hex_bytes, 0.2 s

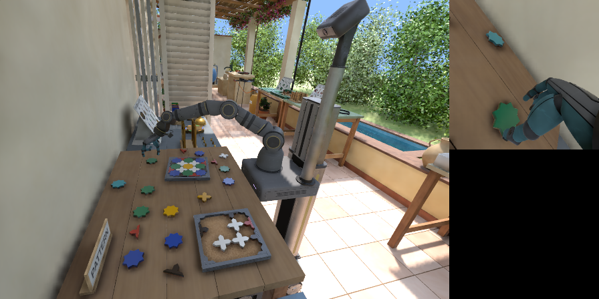R -355 512 957, 0 100 0, -91 0 -41, 39, tips 13 4 105, 12 75 105, 5 36 62. Base. Camera 561, 3 43 90, 100 -7 0

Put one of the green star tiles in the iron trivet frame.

8057F58B180080080081D800800800800800800800800800800800800
